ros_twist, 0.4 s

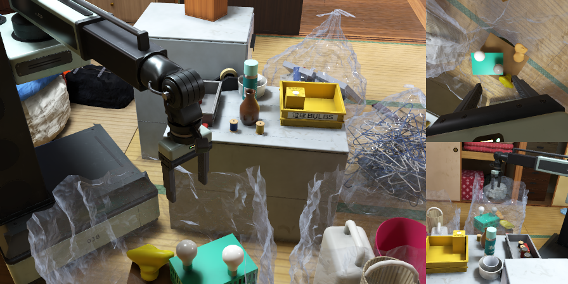R 103 -723 655, 0 1 -100, -100 -7 0, 80. Camera -307 -1369 1343, 48 65 -59, 80 -60 0

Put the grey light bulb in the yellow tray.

twist: {linear: {x: 0.000, y: 0.000, z: -0.099}, angular: {x: 0.00, y: 0.00, z: 0.00}}
gripper: {position: 0.080}
